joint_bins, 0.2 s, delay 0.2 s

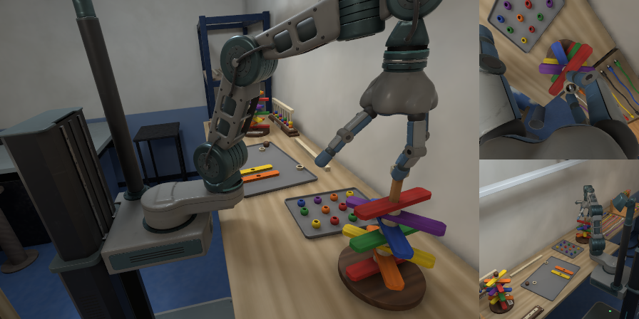R joints 4 39 16 65 1 99 49, 506 -273 280, 0 0 -100, -4 -100 0, 140, tips 0 -126 136, 32 0 163, 0 33 163, -126 0 136. Torso joints 589. Base. Camera 177 -643 498, 14 90 -42, 98 -19 -8

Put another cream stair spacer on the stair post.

128 128 128 128 128 128 128 218 128 128 128 128 128 128 128 128 128 128 128 128 128 128 128 128
